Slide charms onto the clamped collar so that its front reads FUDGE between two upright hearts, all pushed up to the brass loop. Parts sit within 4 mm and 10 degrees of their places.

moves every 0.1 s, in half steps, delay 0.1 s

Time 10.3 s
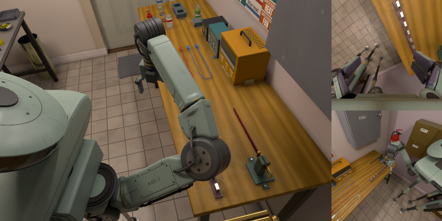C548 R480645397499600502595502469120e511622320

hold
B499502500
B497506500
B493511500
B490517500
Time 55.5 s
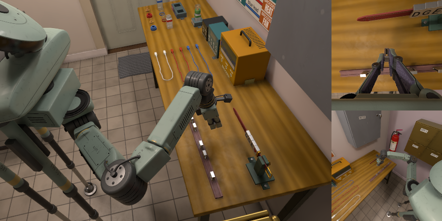C548 R531682394528596507517502402010e460641318

R526498567441414508500
R526498567444416517500e574466609
R526498567446416524500e569476618
R527498570447416533500e564482631
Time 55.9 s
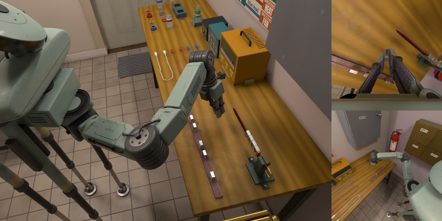C548 R536682408526595485572470438010e476632339

R529498571449420538500e556492639
R529498575457430541500
R527500570465444536500
R528502551477460526500
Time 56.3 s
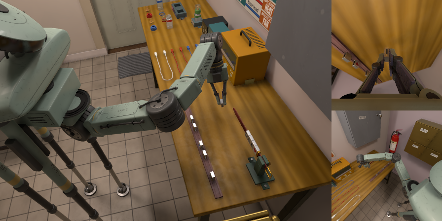C548 R542682424515591462598483498010e488630368

R529502524487476517500
R528502487494486511500
R524500458496492505500
R518500451
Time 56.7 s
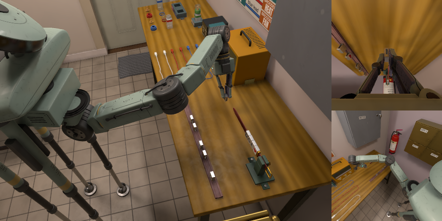C548 R548682429511588454598499520010e490632383

R514500458
R507500475499500502500
R503500486
hold
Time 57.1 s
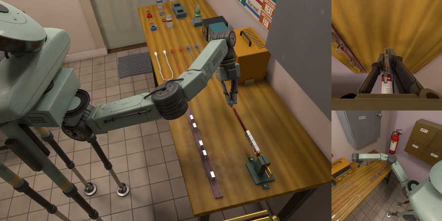C548 R551682421510588453598500522010e490632377

R501500498
hold
hold
R502500494
R503500486
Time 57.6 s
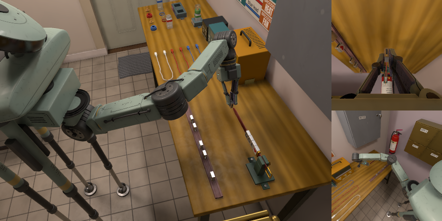C548 R551682420510588453598500522010e490632377

R503500480
R504500478
R506500472
R509500460
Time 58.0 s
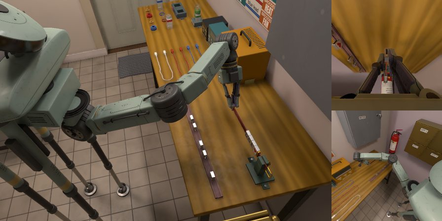C548 R552682416510588453598500522010e489632374

R512500440
R514500424
R517500410
R518502406
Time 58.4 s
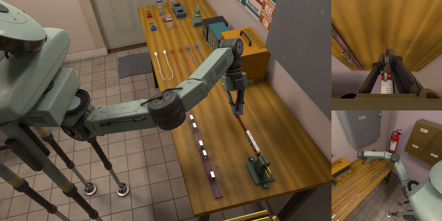C548 R554682404510588454598500522010e488631367

R515502416
R511500436498500499500
R510500452
R507502464
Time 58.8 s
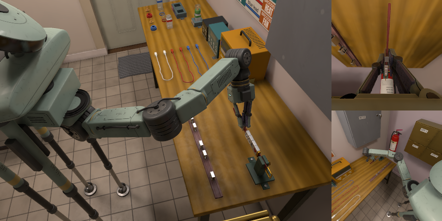C548 R557682389511588454598500522010e484630357

R504502474
R502502484
hold
hold
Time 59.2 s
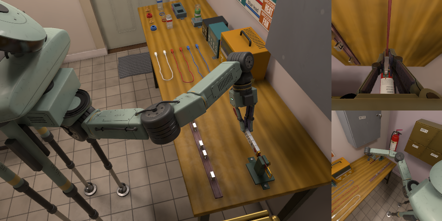C548 R558682385511588454598500522010e483630354

R501500496500500500514
R501500498
hold
R499500504
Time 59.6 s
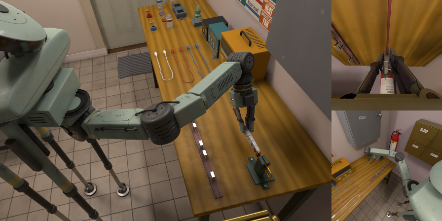C548 R558682384511588454598500522019e483630354

R499488502
R500472500
R495454496501500498500
R488446493503500497500
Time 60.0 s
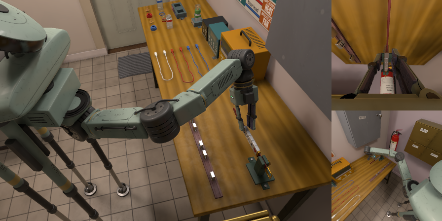C548 R558678385511588454598500522025e483629354

R471458487514498492500
R454480480524496488500e449498410
R436502471544494480500e421532359
R423516467560492476500e392564333
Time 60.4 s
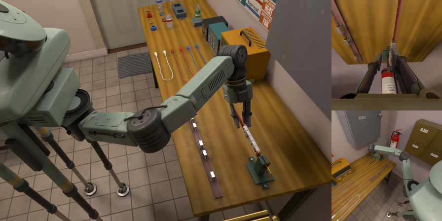C548 R550671382518592465597490524025e476625344

R409520459575492488500
R405522458581492507500
R415528459574494530500
R426536463563492549500
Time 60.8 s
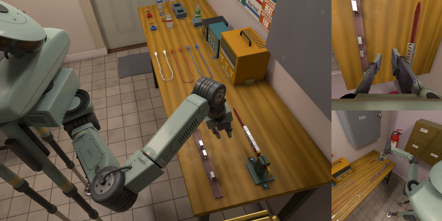C548 R532675373523596517595474518025e452643312

R440544473547492550500
R456548481531494537500
R468546488516496521500
R481536493505498508500
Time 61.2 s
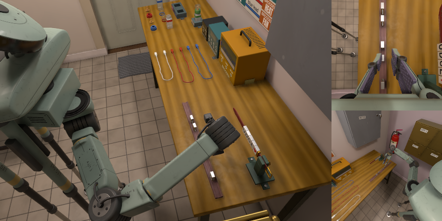C548 R520684368493589546598498518025e446660307

R489526496
R496514499
R498506499
hold
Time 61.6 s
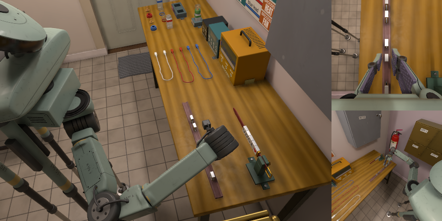C548 R518689367491588547598500519025e444664306

hold
hold
R500514500
R499528502
R499534502
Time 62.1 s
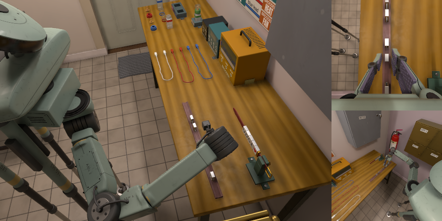C548 R518691367491588546598500519025e444665305

R500532500500498500475
R500522500
R500510500
R500504500
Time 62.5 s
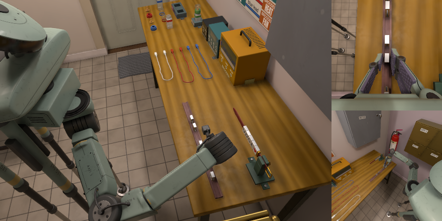C548 R518696367491588546598500520017e444668305

hold
hold
hold
hold
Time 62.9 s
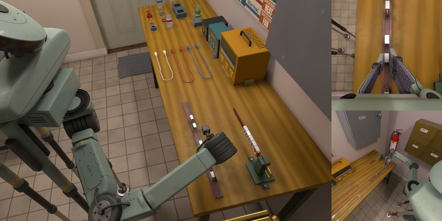C548 R518697367491588546598500520011e444668305

R500498500
R500488500
R500470500
R501448503499502502500
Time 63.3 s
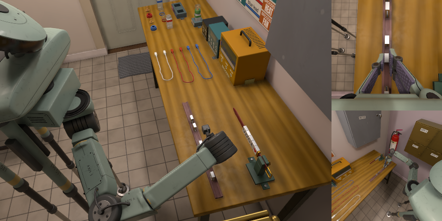C548 R518695367491588546598500520010e444668305

R505436510497508501500
R512444526493520502500
R519460541490534505500
R524480556485554505500
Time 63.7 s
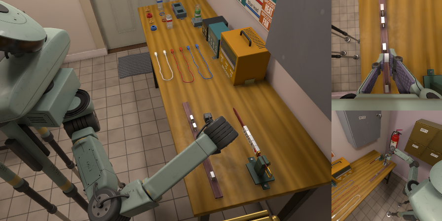C548 R520683371494590544600502510010e446660306

R525492563483574506500
R525498563483588504500
R525500563486598503500
R525502563489604500500
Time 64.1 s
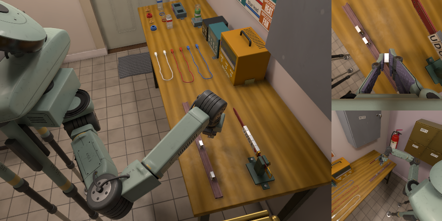C548 R525682384511595531589504455010e449647309

R526500561492606499500
R526500561496608500500e543422561
R526500561498606499500e570474565
R528502562498606499500e592520569
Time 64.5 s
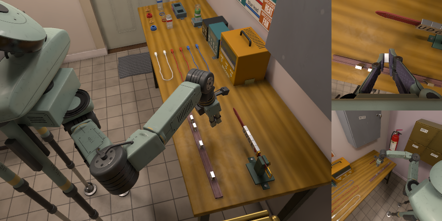C548 R530682397526596510533500406010e455629319

R528502562496606499500e592508586
R528500562495606496500e588500602
R528498562493608495500e580492616
R526502561490606492500e568486626
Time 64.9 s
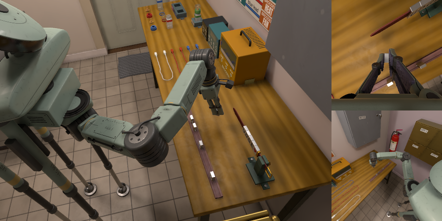C548 R536682410526595486458498409010e474631337

R526502561486602491500e556484635
R525500563485590488500e542482638
R529500564486580486500
R531498553488558487500
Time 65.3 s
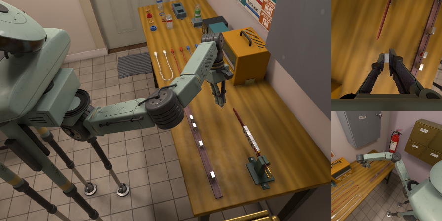C548 R542682423513591462409496459010e486628365

R532500534491536490500
R530502499494520493500
R526502471497510497500
R520500458
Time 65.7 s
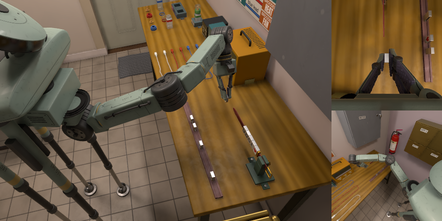C548 R548682427508588453401500483010e490630384

R514500463
R507500475
R503500486
hold
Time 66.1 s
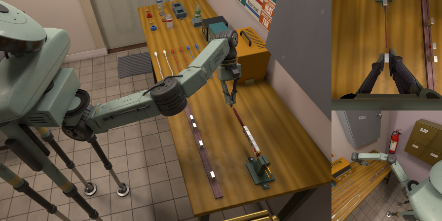C548 R551682421508588453401500484010e489630379

hold
hold
R503500493
R504498484
R506498479
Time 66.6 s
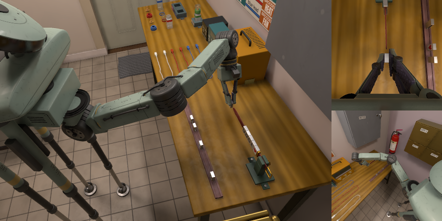C548 R551682420508588453401500484010e489630378

R505500476
R506500468
R507500458
R512500434
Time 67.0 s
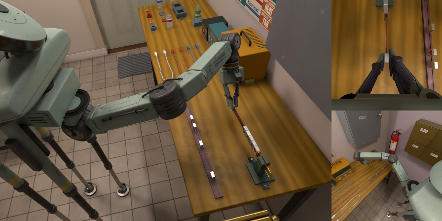C548 R552682415508588454401500483010e488629375

R515500414
R516500412
R515500422
R512500440
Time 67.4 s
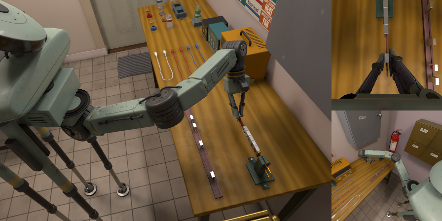C548 R555682400508589454401500483010e486628365

R508500456
R505500470
R503500480
hold
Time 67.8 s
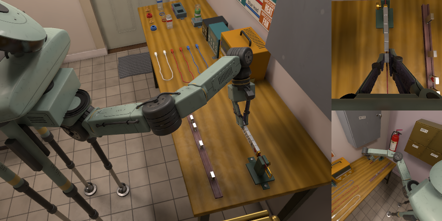C548 R557682391508588454401500484010e484628359

hold
R501500496498502499514
R501500498
hold
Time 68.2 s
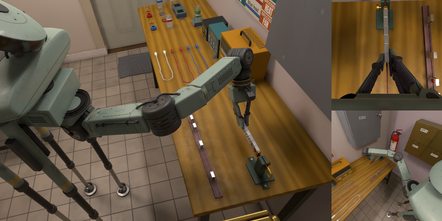C548 R557682390508588454401500484010e484628359

R500498500
R499486502
R499470502
R494452500502498501500
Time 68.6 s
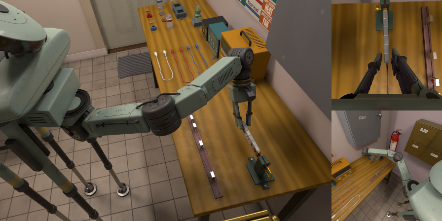C548 R557681390508588453401500484025e484627359

R487446501505498498500
R467460507514498492500
R446484514523496485500e456484424
R423504516543492478500e439522368
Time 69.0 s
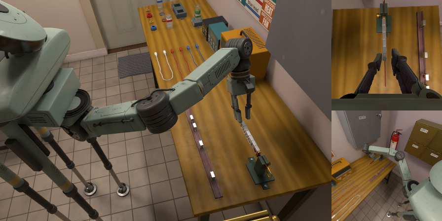C548 R553671391510590457402503483025e480622356

R407514518564488473500e417558334
R400518520574488485500
R397522523576490507500
R403528525572490531500e443598414
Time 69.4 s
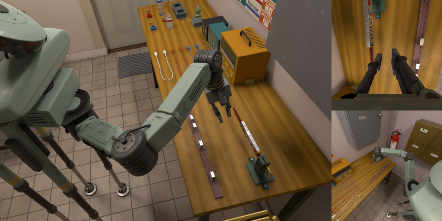C548 R535673394527596496405526482025e465631327

R417532522561488547500e472598451
R430542521547488546500
R446550518531492535500
R463546512516496521500
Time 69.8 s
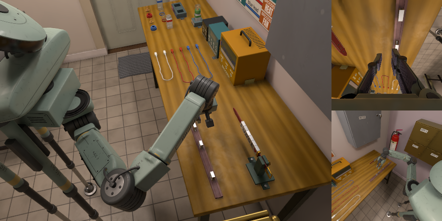C548 R517680399501592539402508483025e457651313

R478538507
R488526504501498503500
R495514502
R500506500
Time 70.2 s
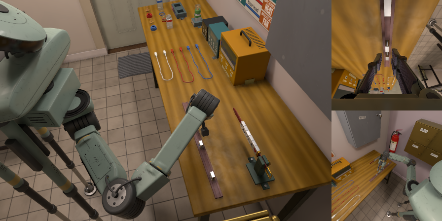C548 R512688401492589545402500481025e455659312

hold
hold
hold
R500514500
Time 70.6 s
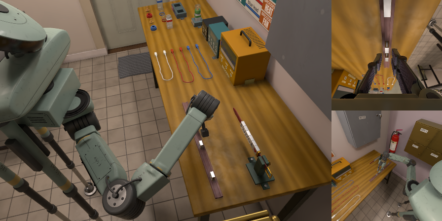C548 R512689401491589545402500481025e455659312

R500528500
R500534500
R500532500500500500475
R500522500
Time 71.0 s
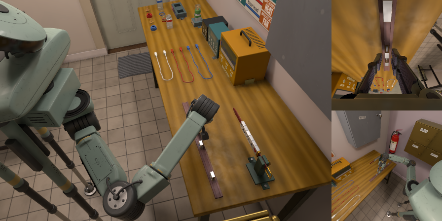C548 R512694401491589545402500481025e455661311

R500510500
R500504500
hold
hold
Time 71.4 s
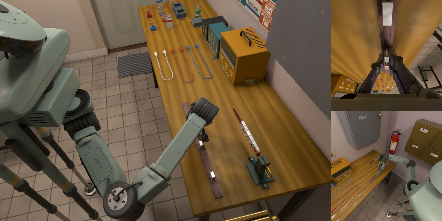C548 R512697401491589545402500481011e454663311

hold
hold
R500498500
R500488500
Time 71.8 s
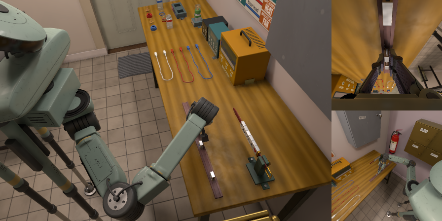C548 R512697401491589545402500481011e454663311

R500474500
R499460502
R501452503499496497500
R505454504498488489500
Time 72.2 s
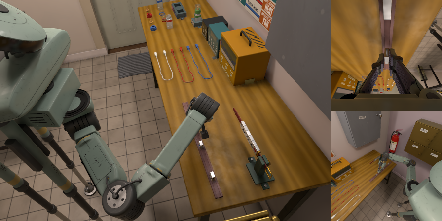C548 R512690401492589545402501481010e455660311

R508462507495478479500e512484509
R514472514491462467500e518488513
R519480518486448458500e523486517
R522490521479436449500
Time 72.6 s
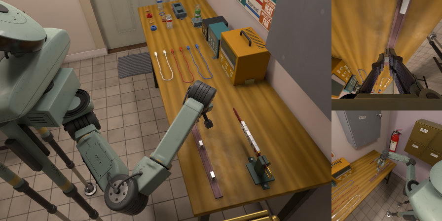C548 R514683403499592540410517460010e457656313

R524494522474428445500
R524500522468422449500
R524502522464420454500
R524502522459418461500
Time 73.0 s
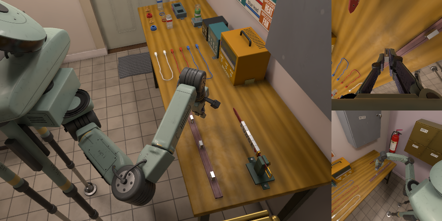C548 R519682408517595525455530416010e463652318

R525502520456418469500
R527500519452416475500
R529500520449414483500
R528500521449416494500
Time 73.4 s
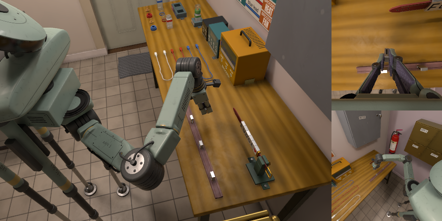C548 R524682412528596507518502402010e470644326

R530500522446418501500e543466568
R532498523444416511500e545468579
R532498523446418518500e542470582
R533498521447418527500e540476588
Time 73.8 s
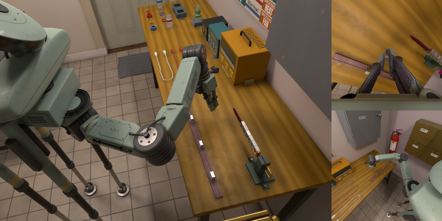C548 R531682417526595486571471436010e478637340

R532500523451422533500
R536500524455424539500
R536500522460432538500
R537500520468446535500
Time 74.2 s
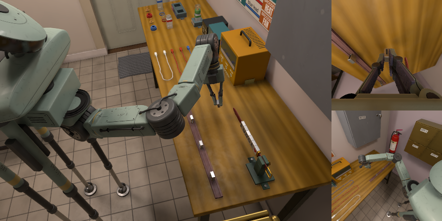C548 R538682422516592465598481494010e486633360

R537500516477460528500e510484574
R538500506487474517500e504484551
R538498495495486509500
R534500485
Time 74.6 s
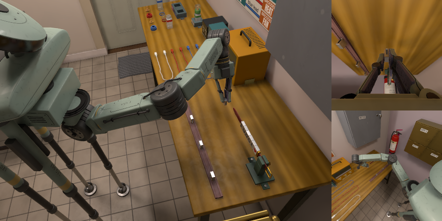C548 R546682424510589455598499521010e489631376

R526502478
R515500482
R506500489
R502500494
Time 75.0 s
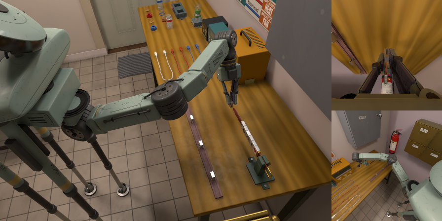C548 R551682420510589455598500522010e490632377

hold
hold
hold
R500500494
R501500485
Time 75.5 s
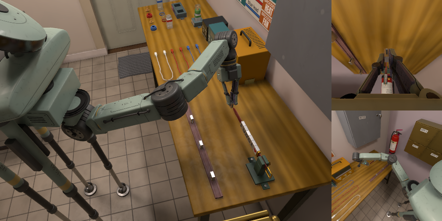C548 R551682420510589455598500522010e490632376

R503500482
R503500480
R504500474
R507500464
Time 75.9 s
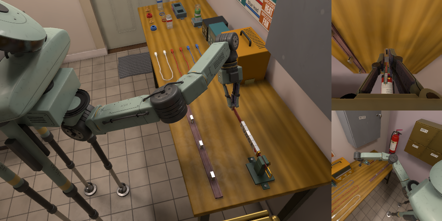C548 R552682416510589455598500522010e489631373

R510500446
R513500432
R513500432
R511500442
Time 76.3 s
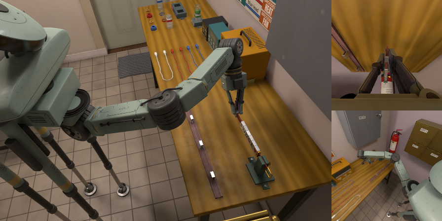C548 R554682405510589456598500522010e487631366

R508500456
R505500463
R503500475
R503500480
